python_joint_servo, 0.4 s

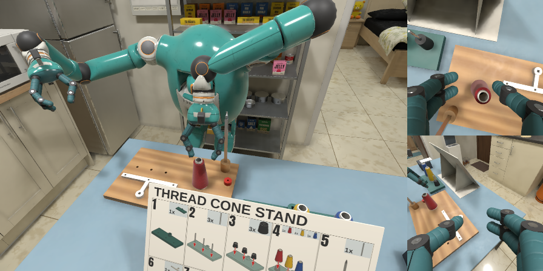R joints 56 70 3 100 103 -77 69, 556 -264 1127, 48 69 -54, 82 -57 0, 34, tips 0 -26 146, 12 25 147, -12 25 147. L joints 137 63 -110 117 -92 65 2, 510 148 985, 38 7 -92, 19 -98 0, 50, tips 0 34 146, 12 -33 147, -12 -33 147. Torso joints 434. Base. Camera 962 313 1409, -75 -27 -60, -30 95 -4
right.servo_j([0.980, 1.218, 0.058, 1.744, 1.789, -1.336, 1.203])
right.gripper.move(0.034)
right.move_thumb(0.000, -0.026, 0.146)
right.move_index(0.012, 0.025, 0.147)
right.move_middle(-0.012, 0.025, 0.147)
left.servo_j([2.387, 1.105, -1.922, 2.049, -1.609, 1.139, 0.038])
left.gripper.move(0.050)
left.move_thumb(0.000, 0.034, 0.146)
left.move_index(0.012, -0.033, 0.147)
left.move_middle(-0.012, -0.033, 0.147)
torso.move(0.434)
base.move(0.000, 0.000, 0.000)

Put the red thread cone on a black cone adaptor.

left.servo_j([2.369, 1.047, -1.906, 2.156, -1.679, 1.132, 0.196])
